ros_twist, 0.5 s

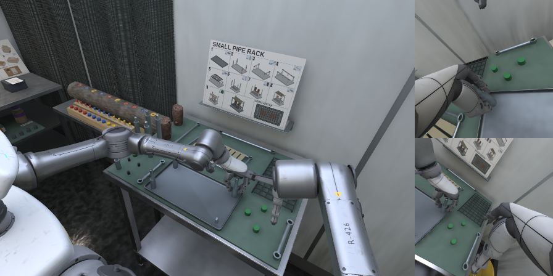R 519 -431 205, 0 0 -100, 100 0 0, 104, tips 9 -10 133, 25 112 135, 7 113 135, -11 113 131. L 629 -263 54, -1 -4 -100, -50 86 -2, 17, tips 15 -30 135, 27 -66 136, 7 -62 135, -11 -47 60. Base. Camera 40 -458 745, 70 39 -60, 52 -85 4

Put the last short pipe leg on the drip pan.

right_twist: {linear: {x: 0.000, y: 0.000, z: 0.000}, angular: {x: 0.00, y: 0.00, z: 0.00}}
right_gripper: {position: 0.104}
right_thumb: {thumb_x: 0.000, thumb_y: 0.000, thumb_z: 0.000}
right_index: {index_x: 0.000, index_y: 0.000, index_z: 0.000}
right_middle: {middle_x: 0.000, middle_y: 0.000, middle_z: 0.000}
right_ring: {ring_x: 0.000, ring_y: 0.000, ring_z: 0.000}
left_twist: {linear: {x: 0.000, y: 0.000, z: 0.001}, angular: {x: 0.00, y: 0.00, z: 0.00}}
left_gripper: {position: 0.032}
left_thumb: {thumb_x: -0.003, thumb_y: 0.010, thumb_z: -0.001}
left_index: {index_x: -0.002, index_y: -0.017, index_z: -0.001}
left_middle: {middle_x: 0.000, middle_y: -0.020, middle_z: 0.000}
left_ring: {ring_x: 0.000, ring_y: 0.004, ring_z: 0.017}
cmd_vel: {linear: {x: 0.000, y: 0.000}, angular: {z: 0.000}}
